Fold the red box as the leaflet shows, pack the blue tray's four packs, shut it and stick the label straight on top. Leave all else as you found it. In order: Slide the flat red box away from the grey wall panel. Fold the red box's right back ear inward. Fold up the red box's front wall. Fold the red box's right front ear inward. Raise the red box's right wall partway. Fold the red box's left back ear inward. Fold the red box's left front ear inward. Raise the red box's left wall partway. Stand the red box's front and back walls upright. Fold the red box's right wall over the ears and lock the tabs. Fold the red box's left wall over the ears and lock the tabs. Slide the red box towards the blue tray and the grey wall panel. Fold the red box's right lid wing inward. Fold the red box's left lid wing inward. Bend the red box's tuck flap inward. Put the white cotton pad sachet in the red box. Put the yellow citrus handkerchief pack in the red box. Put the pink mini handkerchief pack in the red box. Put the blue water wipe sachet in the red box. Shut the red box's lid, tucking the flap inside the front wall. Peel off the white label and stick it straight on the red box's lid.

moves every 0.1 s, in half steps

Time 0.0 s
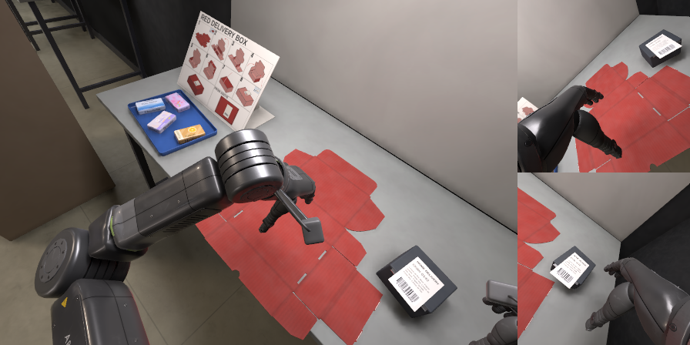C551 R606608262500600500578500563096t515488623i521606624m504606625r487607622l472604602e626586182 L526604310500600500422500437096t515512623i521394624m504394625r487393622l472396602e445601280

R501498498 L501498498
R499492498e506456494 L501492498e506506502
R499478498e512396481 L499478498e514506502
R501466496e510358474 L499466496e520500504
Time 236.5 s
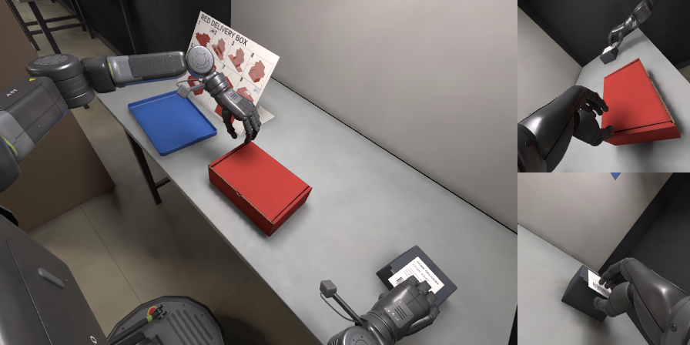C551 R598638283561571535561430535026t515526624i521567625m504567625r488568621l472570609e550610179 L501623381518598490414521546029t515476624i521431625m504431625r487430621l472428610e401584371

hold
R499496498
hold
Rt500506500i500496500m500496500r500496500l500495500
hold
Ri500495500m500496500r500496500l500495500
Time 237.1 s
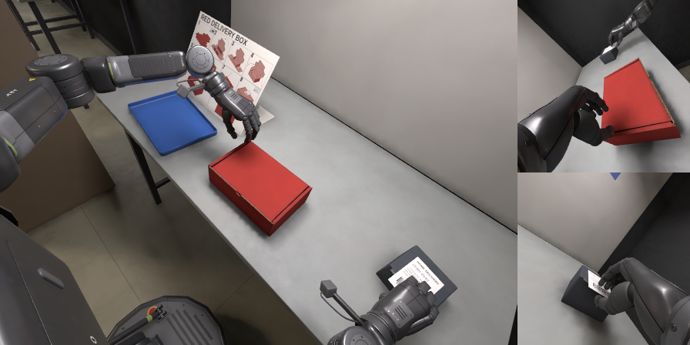C551 R598638283561571535561429535018t515531624i521564625m504564625r488565621l472566609e550610179 L501623381518598490414521546029t515476624i521431625m504431625r487430621l472428610e401584371

Rt500505500i500495500m500496500r500496500l500495500
Rt500504500i500495500m500496500r500496500l500495500
Rt500504500i500495500m500496500r500496500l500495500
Rt500505500i500495500m500496500r500496500l500495500
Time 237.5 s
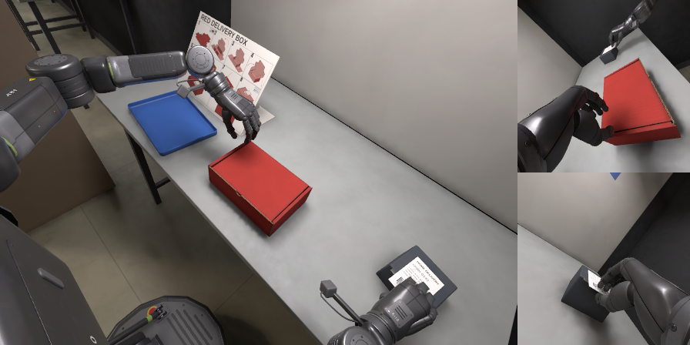C551 R598638283561571535561429535009t515535625i521558626m504559625r488560621l472560609e550610179 L501623381518598490414521546029t515476624i521431625m504431625r487430621l472428610e401584371

Rm500496500r500496500l500495500
Rt500506500i500500499m500501500r500496500l500495500
Rt500505498i500496498m500499499r500494500
Rt501508497i500494498m500498499
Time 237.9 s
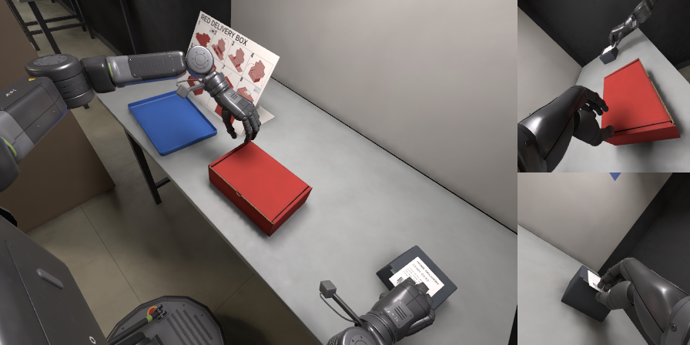C551 R598638283561571535561429535006t515537625i521557625m504559625r488555622l472555609e550610179 L501623381518598490414521546029t515476624i521431625m504431625r487430621l472428610e401584371

Rt501508497m500496499r500498500
Rl500499500
hold
Ri499494498r500498499l500499500
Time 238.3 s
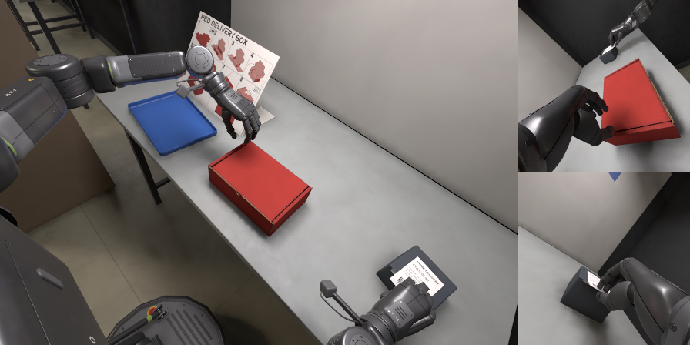C551 R598638283562570535561429535003t515539624i521556625m504558625r488554622l473554609e550610179 L501623381518598490414521546029t515476624i521431625m504431625r487430621l472428610e401584371

Rt501507498
Rt501509497i500493498m500497499
Rt501510497i500493498
Ri500492498
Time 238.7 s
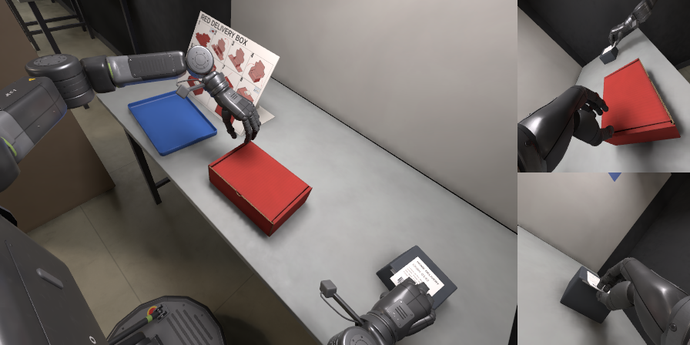C551 R598637283562570535561429535002t515540624i521556626m504558625r487554622l473553609e550610179 L501623381518598490414521546029t515476624i521431625m504431625r487430621l472428610e401584371

Rt501511496i499492497m500496498
R500500500t501511496i499491496r500497499
R500494500
R500486500500500500500t501512495i499489496m500495498
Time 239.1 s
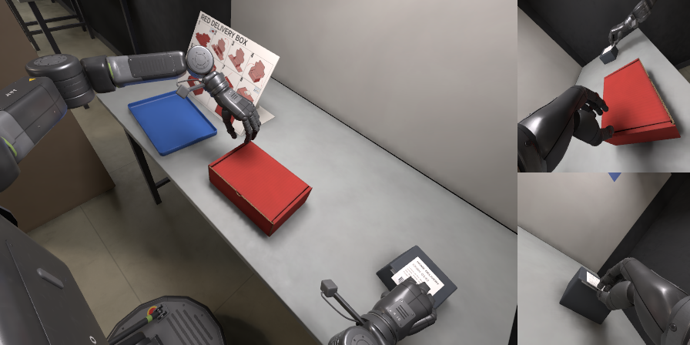C551 R598637283562570535561429535000t515542623i521555625m504556624r487554621l473553609e550610179 L501623381518598490414521546029t515476624i521431625m504431625r487430621l472428610e401584371

R498476499501500498500
R497466497503500497500t501511496m500497499r501496499
R495456496504500493500
R493448496507500490500r500499500
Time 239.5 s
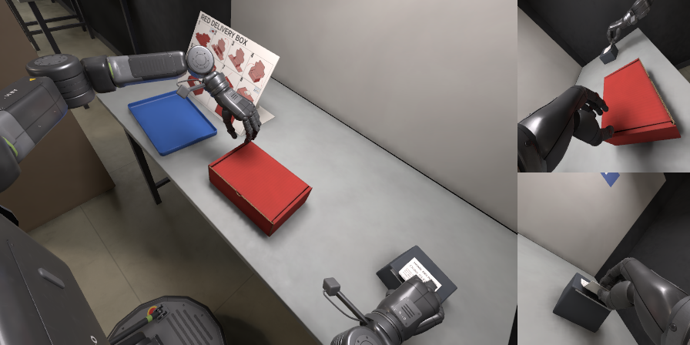C551 R598630283564568537558426534000t515544622i520554625m504555624r488551621l473553609e551608178 L501623381518598490414521546029t515476624i521431625m504431625r487430621l472428610e401584371

R491440495508500488500
R489436495508500486500m501497498r500499500
R485434495508500486500
R473436506508498488500
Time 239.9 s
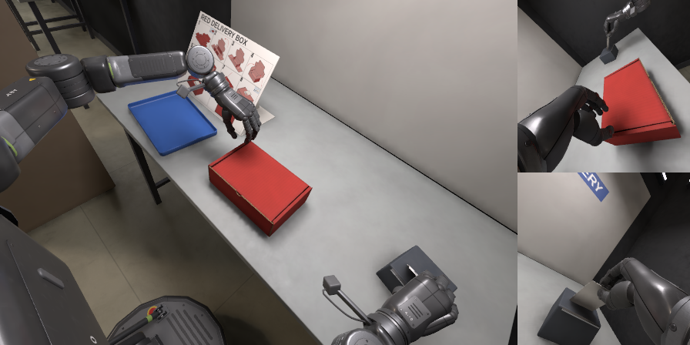C551 R596618283570559540552420530000t515544623i520554625m505556624r488550621l473553609e551606176 L501623381518598490414521546029t515476624i521431625m504431625r487430621l472428610e401584371

R455444524505496489500e507504519
R437462543504494493500e506524542
R421480561503492497500e503544559
R411494573502492499500e499556577
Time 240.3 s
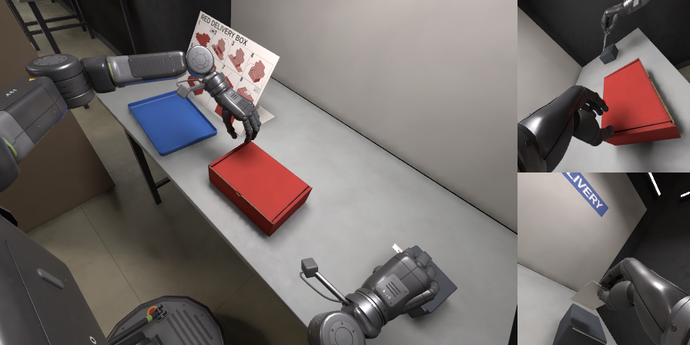C551 R583611292570556545547417530000t515544623i520554625m505556624r488550621l473553609e552610183 L501623381518598490414521546029t515476624i521431625m504431625r487430621l472428610e401584371

R410496577501490498500
R410498577501490498500
R410496575501490498500
R411496573500490500500e480544594
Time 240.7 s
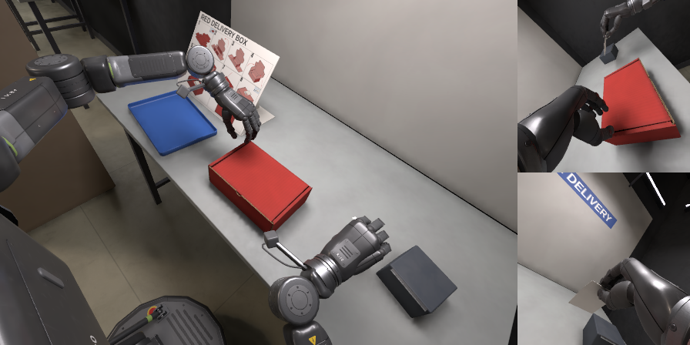C551 R566611308568555549544416532000t515544623i520554625m505556624r488550621l473553609e550621200 L501623381518598490414521546029t515476624i521431625m504431625r487430621l472428610e401584371

R408496574502490501500t501509497i500490496m500496499l500499500e477536595
R411496573502490499500e473530594
R410498575501490498500e467528594
R410496575501490498500e463524595
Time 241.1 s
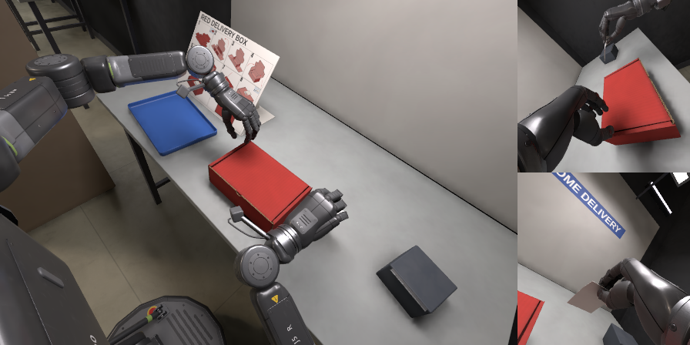C551 R549611323565554554541416535000t515543623i521553625m505555625r488550621l473552609e545628219 L501623381518598490414521546029t515476624i521431625m504431625r487430621l472428610e401584371

R411496573502490501500e459518592
R413496574502490501500e456514589
R413498574500490500500e453510586
R413496574501490498500e449504585
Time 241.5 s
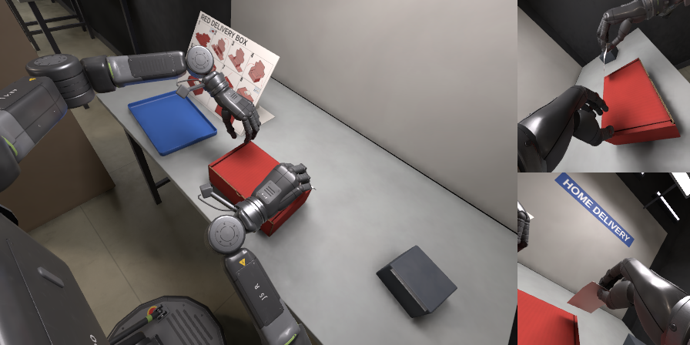C551 R532610339561554558539416537000t515543623i521553625m505555625r488550621l473552609e537631237 L501623381518598490414521546029t515476624i521431625m504431625r487430621l472428610e401584371

R414496570501490498500e447500578
R422496562502492501500e450498568
R439496548502494501500e461496553
R462498530
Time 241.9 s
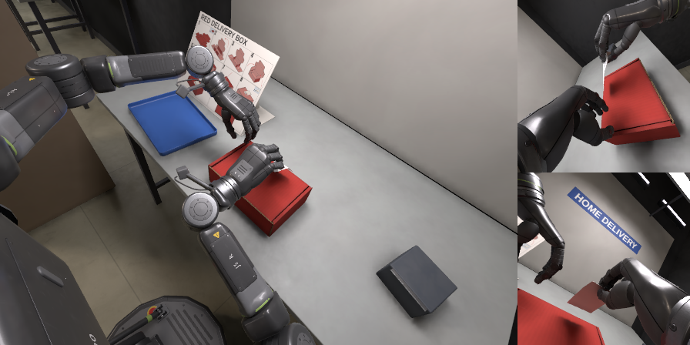C551 R518610351559553561537415538000t515543623i521553625m505555625r488550621l473552609e527631251 L501623381518598490414521546029t515476624i521431625m504431625r487430621l472428610e401584371

R484498512500496500500i499490496m500495498
R496498499500498500500
hold
hold
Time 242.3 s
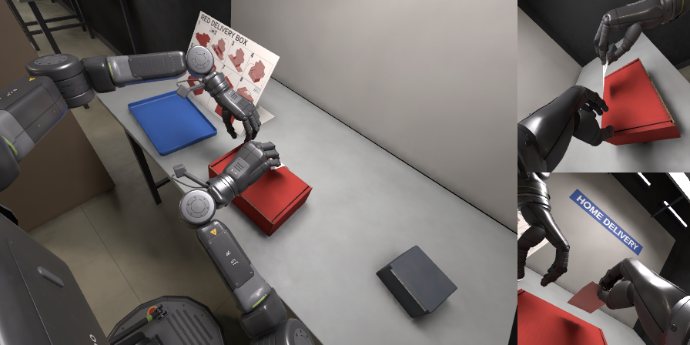C551 R517610352558553561536415539000t515543623i521553625m504555625r488550621l473552609e526631252 L501623381518598490414521546029t515476624i521431625m504431625r487430621l472428610e401584371

hold
hold
R498510499502506501500 L502498494
R495522503502510501500 L504498493
R493530502502512501500 L507500490501502502500
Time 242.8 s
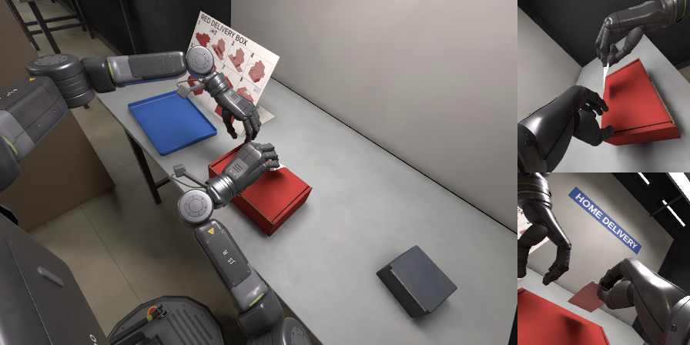C551 R516612352560553560538415537000t515543623i521553625m504555625r488550621l473552609e524632253 L501623381518598490414521546029t515476624i521431625m504431625r487430621l472428610e402584371

R496528501502510501500 L507500490
R498528499 L510500486501502502500
R501528498 L511500485503502503500
R498526493 L514502481503504503500
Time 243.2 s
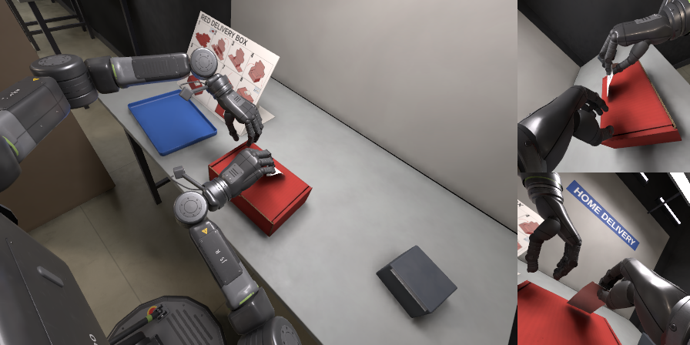C551 R516618353563553558540415535000t515543623i521553625m504555625r488550621l473552609e521634253 L503624379516598491414519547029t515476624i521431625m504431625r487430621l472428610e404584371

R491528487 L517502480503504503500
R486532483e495512488 L517504478503504505500
R483536480499500502500e493512488 L520504477503504505500
R487536481497500503500 L520504475503504505500
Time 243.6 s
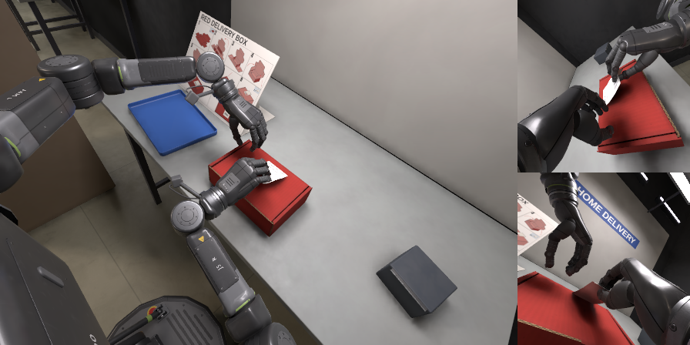C551 R514625350563553558540415535000t515543623i521553625m504555625r488550621l473552609e520636250 L506625375513599492415515550029t515476624i521431625m504431625r487430621l472428610e407584371

R488536484494500506500 L520504475503504505500
R493532488491500508500 L520504475503504505500
R492528491491500510500 L524504470503504503500
R495516494 L540508450505506506500
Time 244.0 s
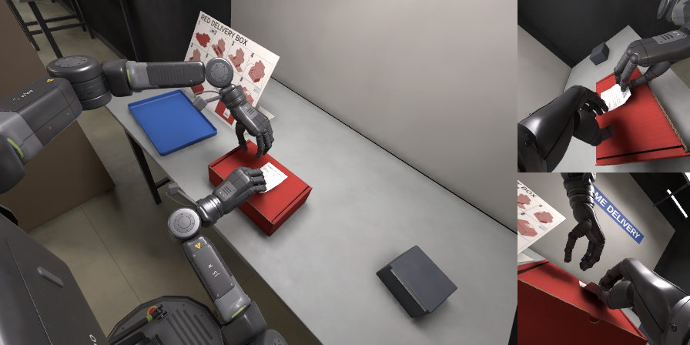C551 R512632348560558555544419539000t515543623i521553625m504555625r488550621l473552609e518638248 L510627371510599494416512553029t515476624i521431625m504431625r487430621l472428610e412584371

L557510430508508509500e564492495
L560512428507508511500e567488491
L547512443506506508500e553490491
R501500498i499489496r501497499l500499500 L528518465
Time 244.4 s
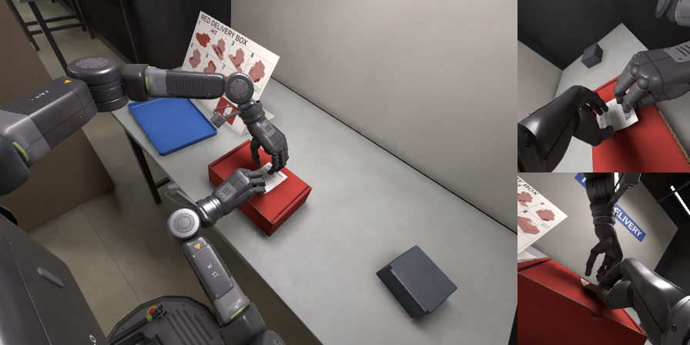C551 R511633348559560554545420540000t516542623i521553625m504555625r487551621l473552609e517638248 L520629358504600498418504557029t515476624i521431625m504431625r487430621l472428610e423582369

L515524479
L505528491500500500500
L502528494
L499518498
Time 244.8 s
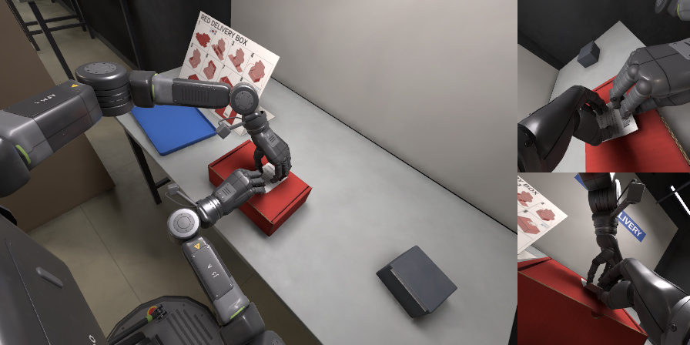C551 R512633348559560554545420540000t516541624i522552625m504554624r488552622l473552609e517639248 L522634356503600498418504557030t516476624i521431625m504431625r487430621l472428610e426585368

R499496498500500500500 L499510498t499500501
Ri499491496m500497498r500495498
hold
hold
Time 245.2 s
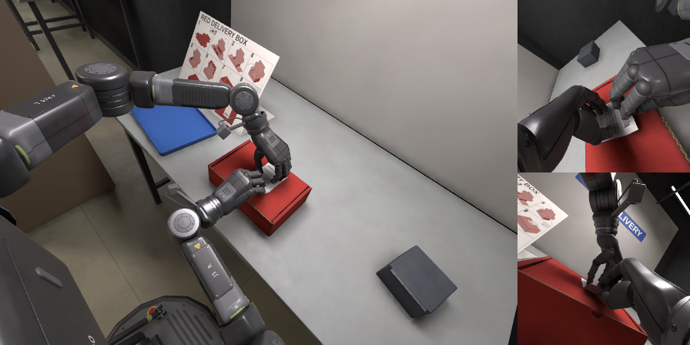C551 R511633348559560554545420540000t515541624i522551625m504554624r487552622l473552609e517638248 L522634356503600498418504557030t516476624i521431625m504431625r487430621l472428610e426585368

R501494498t500506498i499496498m500499499r501498499
R501492498t500501500i499500500m500500501r501500500
R502492499t500499500i500501500m500501500r500501500l500501500
R502492499t500499500i500502500m500502500r500502500l500502500 Lt498500500
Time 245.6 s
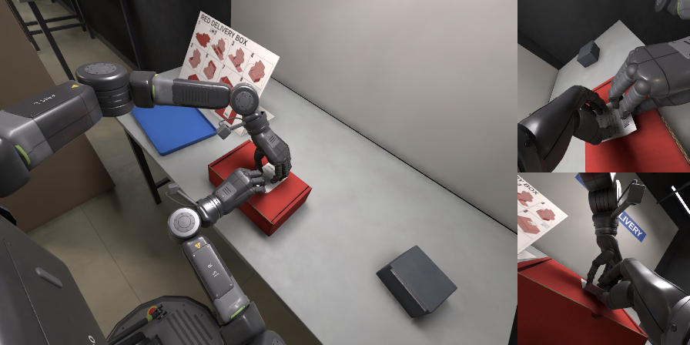C551 R512632348559560554545420540000t515539624i521552625m504554624r488553622l473552609e518638248 L522634356503600498418503557029t516475624i521431625m504431625r487430621l472428610e426585368

R502490499t500498499i501503500m500503500r500503500l500503500
R501490498t500499499i500504500m500504500r500503500l500504500 Lt498501500
R501490498t500495499i500508500m500506500r500508500l500509500
R501492498t500495500m500505501r500508500l500509500
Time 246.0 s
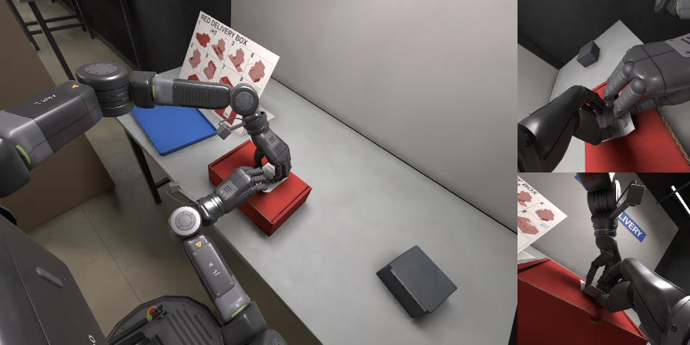C551 R512632348559560554545420540008t515534624i522557625m504558624r488557622l473557609e518638248 L522635356503600498418503557030t516476624i521431625m504431625r487430621l472428610e426585368

R497492495t500495499l500507500
R492494491i499503501m500502501l500504500
R490494486 Lt498500500
R486494483 Lt497500500
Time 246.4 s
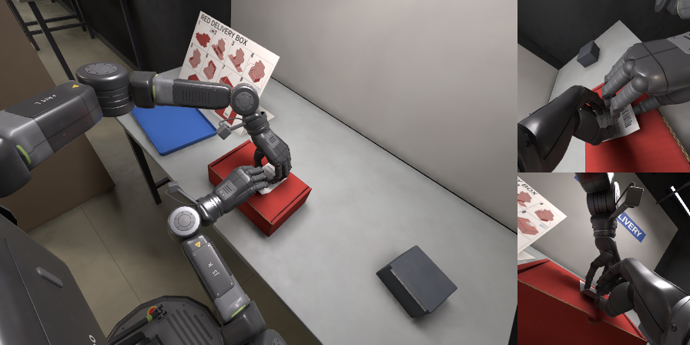C551 R512631348559560554545420540020t515527624i521562626m504562625r488563622l473564609e517638248 L522635356503600498418503557030t517476624i521431625m504431625r487430621l472428610e426585368

R486492483t500503500 Lt495500500
R486492483t499504500e500502500
R484490478t499505500e501502498 Lt494501501
R483488474499498502500t499506499e502504494 Lt493501501
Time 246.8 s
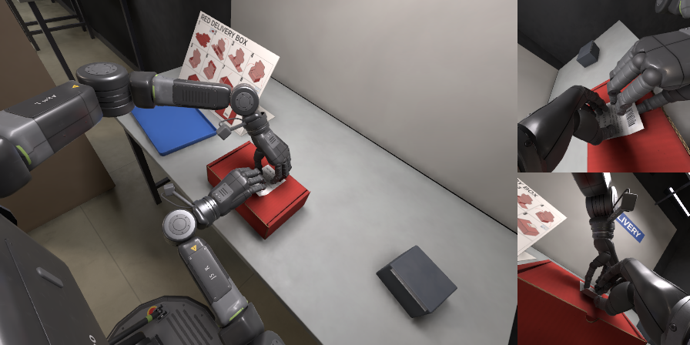C551 R510631345559560554545420540019t516528625i521563626m504562625r488563622l473565609e517639248 L522635356503600498418503557028t518474624i521431625m504431625r487430621l472428610e426585368

R492484472494494505500
R508484473489490507500t498505499 Lt493503500
R528482469484484512500t498506499 Lt493504500
R542482465480478517500t499501500 Lt493505500
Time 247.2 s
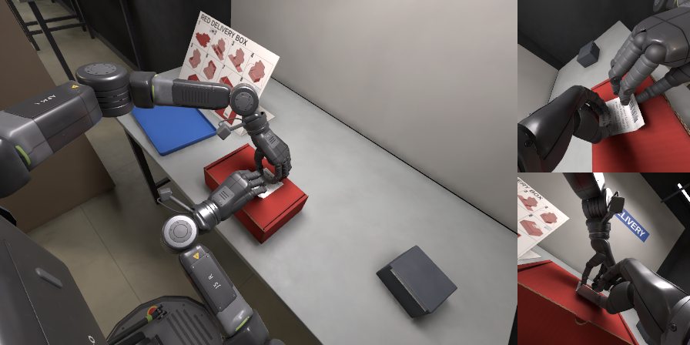C551 R510628340553566554545424547015t515533624i521563626m504562625r488563622l473565609e521639244 L522634355503600498418504557027t516473624i521431625m504431625r487430621l472428610e426585368

R548480465478474518500e571476453 Lt493506500
R550478465476472518500t500498500
R552478466474472517500 Lt494506500
R556480467473474519500
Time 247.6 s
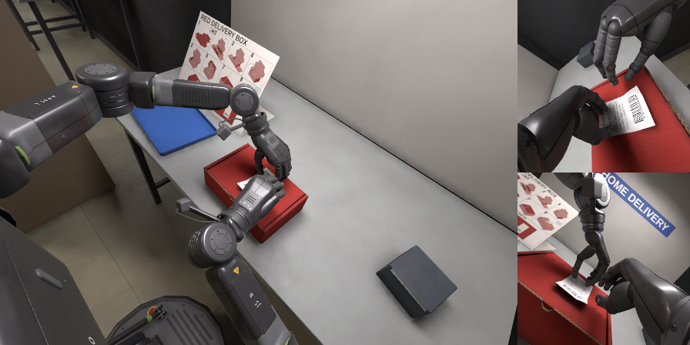C551 R519625333535579550543439566016t514532624i521563626m504562625r488563622l473565609e535633234 L522634355503600498418504557029t514475624i521431625m504431625r487430621l472428610e426585368

R568480469471478518500 Lt495505500
R578480471469480518500e572436461 Lt496505501
R583482475468482517500 Lt497505501
R582482477468484515500 Lt498504501
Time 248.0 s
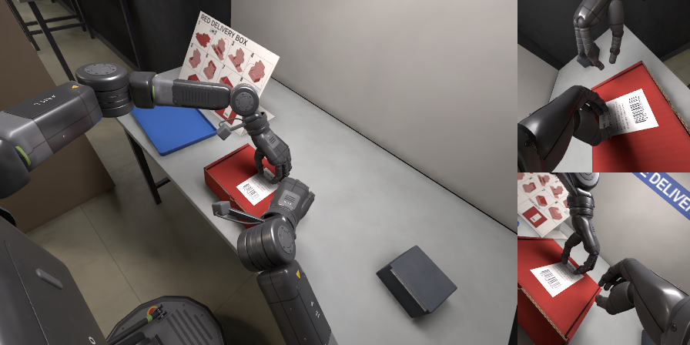C551 R532622327519591537539459582016t514532624i521563626m504562625r488563622l473565609e548622226 L522634356503600498418503557031t512477624i521431625m504431625r487430621l472428610e426585368

R568484481473486513500 Lt499504501
R548488485480490511500 Lt499503500
R525494493 Lt500502500
Lt501501500
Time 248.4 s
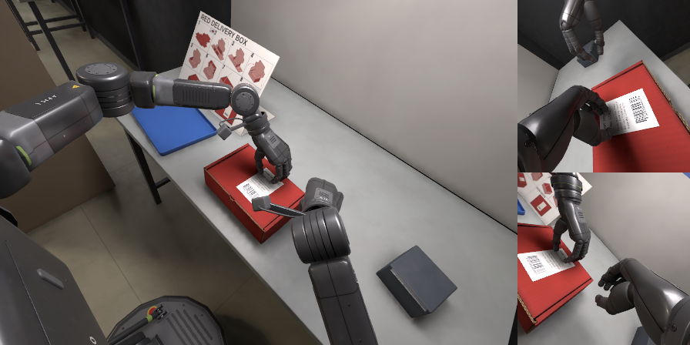C551 R543620324509596525535473590016t514532624i521563626m504562625r488563622l473565609e554614223 L522634356503600498418503557032t512478624i521431625m504431625r487430621l472428610e426585368

hold
Lt502500501
hold
Lt502500501
Lt502500500
R499500498 Lt503500500
Lt503499500
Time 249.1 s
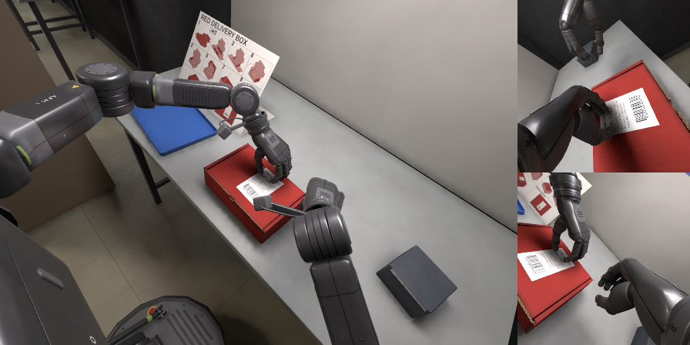C551 R543620324509596525535474590016t514532624i521563626m504562625r488563622l473565609e554614223 L522634356503600498418503557031t513477624i521431625m504431625r487430621l472428610e426585369

hold
Lt503499501
hold
Lt504499500
L497504497t504499500
L497492497
L492484491498502499500t504498500
